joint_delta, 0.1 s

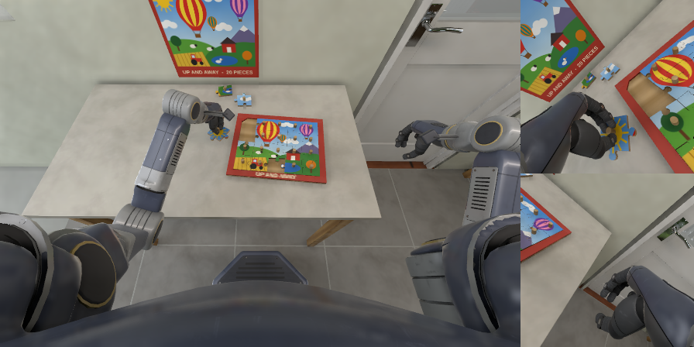R joints 88 43 -62 103 50 -82 -9, 442 -426 137, 0 0 -100, 100 0 0, 26, tips 15 27 124, 23 67 125, 6 67 125, -10 40 66, -21 39 60. L joints 25 33 -42 89 16 -76 11, 570 150 76, -1 0 -100, -99 16 1, 6, tips 15 -37 124, 24 -58 125, 7 -58 125, -10 -41 61, -21 -40 55. Torso joints 593. Base. Head 0 62. Camera 97 -1 635, 47 0 -88, 0 -100 0

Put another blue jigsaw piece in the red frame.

R500500500500501500499499t500500500m500500500r500500500l500500499 L371565510400404499706496t500497499i500501500m500501500r500500500l500500500 B500500500
